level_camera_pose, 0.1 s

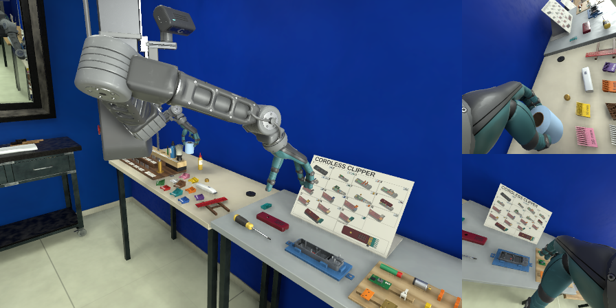R 170 317 740, 0 100 0, 92 0 39, 96, tips 15 -12 123, 21 106 124, 4 106 125, -13 107 122. L -241 469 1688, -7 100 1, -99 -7 11, 49, tips 15 -15 124, 24 -79 125, 6 -79 125, -10 -43 56. Base. Camera 1534, 1 30 95, 100 -3 0
R542579435500600500592500539096t500500500i500500500m500500500r500500500 L440617672493600501401493511049t500500500i500500500m500500500r500500500 B500500500

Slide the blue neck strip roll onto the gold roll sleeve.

L430608672489599500401489511034t501492499i500503499m500504499
